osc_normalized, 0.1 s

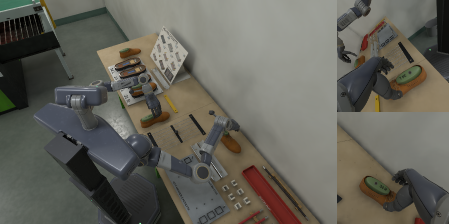R 583 -484 959, 0 0 -100, 94 -35 0, 73, tips 15 3 124, 21 91 126, 4 91 125, -13 92 122, -27 91 109. L 458 6 959, 0 0 -100, 47 88 0, 73, tips 15 -3 124, 21 -91 125, 4 -91 126, -12 -91 121, -27 -93 108. Base. Camera -235 -601 2129, 51 35 -79, 54 -84 -2

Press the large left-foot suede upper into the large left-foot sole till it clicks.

[0.000, 0.004, -0.001, 0.000, 0.000, 0.000, -0.51, 0.000, 0.000, 0.000, 0.000, 0.000, 0.000, 0.000, 0.000, 0.000, 0.000, 0.000, 0.000, 0.000, 0.000, 0.000, 0.000, 0.000, 0.000, 0.000, 0.000, 0.000, -0.52, 0.000, 0.000, 0.000, 0.000, 0.000, 0.000, 0.000, 0.000, 0.000, 0.000, 0.000, 0.000, 0.000, 0.000, 0.000, 0.000, 0.000, 0.000]
